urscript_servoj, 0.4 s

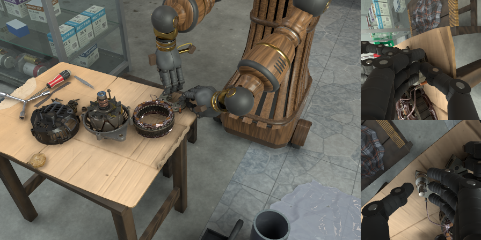R joints 8 -6 93 -6 -101 -58, 492 -200 547, 0 0 -100, 54 84 0, 22, tips 0 -20 145, 23 19 146, 0 19 147, -23 19 147. L joints 36 -14 25 45 -81 -117, 513 -112 525, -30 -79 -54, 20 50 -84, 0, tips 0 7 144, 23 -4 146, 0 -7 147, -23 -9 148. Torso joints 582. Camera 1271 288 1242, -64 -37 -68, -48 88 -2
servoj([0.1378, -0.0991, 1.6254, -0.1006, -1.7595, -1.0112]) # right
rq_move(211) # right
set_thumb([0.000, -0.020, 0.145]) # right
set_index([0.023, 0.019, 0.146]) # right
set_middle([0.000, 0.019, 0.147]) # right
set_ring([-0.023, 0.019, 0.147]) # right
servoj([0.6337, -0.2457, 0.4450, 0.7864, -1.4094, -2.0382]) # left
rq_move(255) # left
set_thumb([0.000, 0.007, 0.144]) # left
set_index([0.023, -0.004, 0.146]) # left
set_middle([0.000, -0.007, 0.147]) # left
set_ring([-0.023, -0.009, 0.148]) # left
set_torso([0.582])

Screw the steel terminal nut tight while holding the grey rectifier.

servoj([0.1429, -0.0990, 1.6192, -0.0975, -1.7591, -1.8159]) # right
rq_move(210) # right
set_thumb([0.000, -0.021, 0.145]) # right
set_index([0.023, 0.018, 0.147]) # right
set_middle([0.000, 0.020, 0.147]) # right
servoj([0.6359, -0.2450, 0.4392, 0.7861, -1.4066, -2.0381]) # left
set_thumb([0.000, 0.005, 0.144]) # left
set_middle([0.000, -0.003, 0.146]) # left
set_ring([-0.023, -0.004, 0.146]) # left
